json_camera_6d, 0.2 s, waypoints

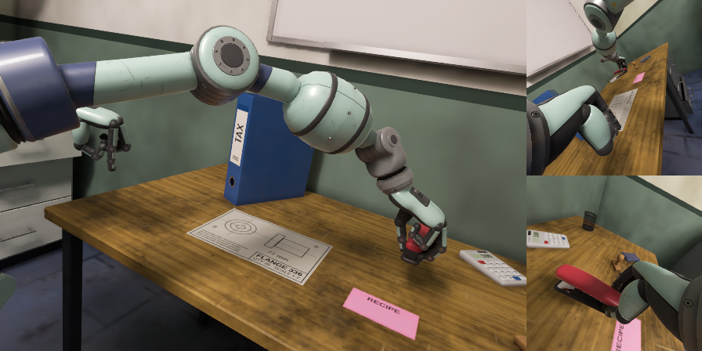R 296 145 668, -5 91 42, 84 26 -48, 20, tips 14 29 124, 24 64 125, 5 64 125, -10 43 55. L -292 -20 659, 16 93 34, -98 20 -7, 0, tips 21 -44 80, 18 -45 123, 7 -43 75, -10 -40 66. Camera 1147, 17 -94 -29
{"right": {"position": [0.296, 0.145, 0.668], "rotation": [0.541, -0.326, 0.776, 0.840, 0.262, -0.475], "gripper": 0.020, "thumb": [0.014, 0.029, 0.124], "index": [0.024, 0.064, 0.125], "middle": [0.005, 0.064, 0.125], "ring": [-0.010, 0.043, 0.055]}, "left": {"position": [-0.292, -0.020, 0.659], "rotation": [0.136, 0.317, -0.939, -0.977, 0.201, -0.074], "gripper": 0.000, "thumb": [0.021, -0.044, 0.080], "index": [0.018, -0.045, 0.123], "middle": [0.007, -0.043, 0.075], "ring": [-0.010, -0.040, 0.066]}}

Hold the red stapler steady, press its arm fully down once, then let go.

{"right": {"position": [0.294, 0.156, 0.671], "rotation": [0.541, -0.329, 0.774, 0.840, 0.261, -0.476], "gripper": 0.005, "thumb": [0.019, 0.068, 0.105], "index": [0.020, 0.042, 0.117], "middle": [0.005, 0.044, 0.115], "ring": [-0.010, 0.043, 0.056]}, "left": {"position": [-0.292, -0.020, 0.659], "rotation": [0.137, 0.317, -0.938, -0.977, 0.201, -0.074], "gripper": 0.000, "thumb": [0.021, -0.044, 0.081], "index": [0.018, -0.046, 0.124], "middle": [0.007, -0.043, 0.075], "ring": [-0.010, -0.040, 0.066]}}
